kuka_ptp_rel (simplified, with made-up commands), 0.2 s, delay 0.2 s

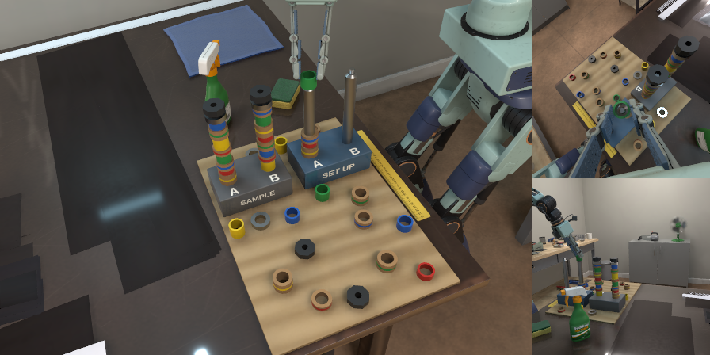R joints 48 26 58 108 5 43 -65, 524 107 297, 19 43 -88, 91 -41 0, 32. Torso joints 381. Camera 767 851 834, -12 -67 -74, -96 26 -8

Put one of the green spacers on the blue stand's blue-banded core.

PTP_REL {A1 -2.17, A2 3.15, A3 -2.54, A4 2.23, A5 -1.99, A6 -4.97, A7 -0.12}
GRIP(28.0)
